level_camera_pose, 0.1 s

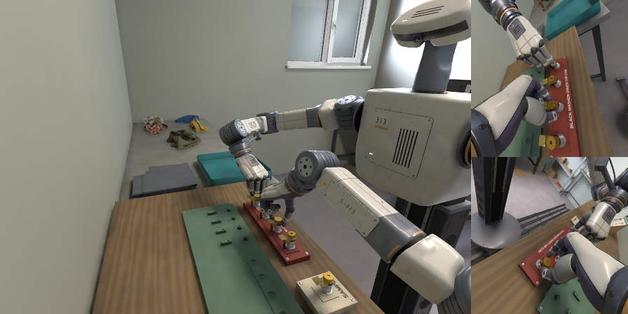R 73 397 709, 0 100 0, 66 0 -75, 13, tips 14 27 124, 16 67 126, 6 43 74, -9 40 66, -21 39 59. L 120 396 575, 0 100 0, 66 0 -75, 14, tips 15 -27 125, 15 -67 125, 6 -44 74, -10 -40 66, -22 -39 59. Base. Camera 457, 0 35 94, 100 0 0
R518599427500600500566500425013t500500500i500500500m500500500r500500500l500500500 L530599394500600500566500425014t500500500i500500500m500500500r500500500l500500500 B500500500

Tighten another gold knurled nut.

R518599427500600500566500425006t501504500i500493499 L530599394500600500566500425006t500494500i500504500r500500499
